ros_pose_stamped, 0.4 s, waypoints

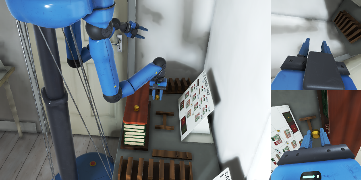R 438 -131 231, 0 0 -100, -86 52 0, 29. L 526 235 475, 91 0 -42, -42 2 -91, 43. Base. Camera -271 -1291 1209, 36 74 -57, 90 -43 2
right_pose: {position: {x: 0.4378, y: -0.1307, z: 0.2315}, orientation: {x: 0.491, y: -0.871, z: 0.002, w: 0.000}}
right_gripper: {position: 0.0294}
left_pose: {position: {x: 0.5257, y: 0.2347, z: 0.4747}, orientation: {x: -0.592, y: 0.600, z: -0.377, w: 0.385}}
left_gripper: {position: 0.0433}
base: {forward: 0.0000, left: 0.0000, turn_left: 0.000}

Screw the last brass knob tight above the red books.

right_pose: {position: {x: 0.4276, y: -0.0492, z: 0.2496}, orientation: {x: 0.676, y: -0.737, z: 0.000, w: 0.001}}
right_gripper: {position: 0.0216}
left_pose: {position: {x: 0.5256, y: 0.2347, z: 0.4748}, orientation: {x: -0.592, y: 0.600, z: -0.377, w: 0.385}}
base: {forward: 0.0000, left: -0.0001, turn_left: 0.000}
